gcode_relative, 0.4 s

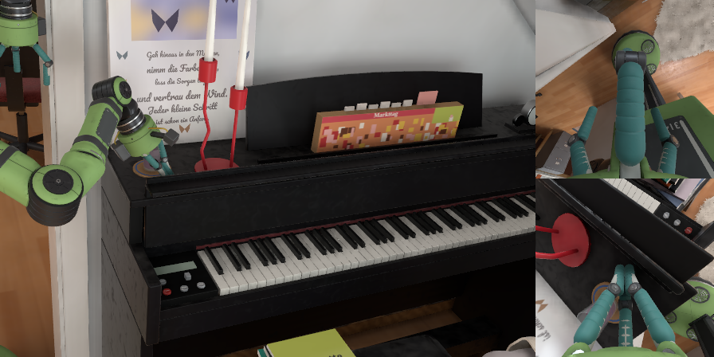R 561 -198 953, 52 -11 -85, -39 -92 -12, 2. L 286 5 1114, 0 0 -100, 0 -100 0, 102. Camera 146 -1406 1667, 43 77 -48, 90 -43 12

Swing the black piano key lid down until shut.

T1 G91 G1 X0.0 Y-52.0 Z-6.3 A0.4 B0.5 C-0.1 S0.0
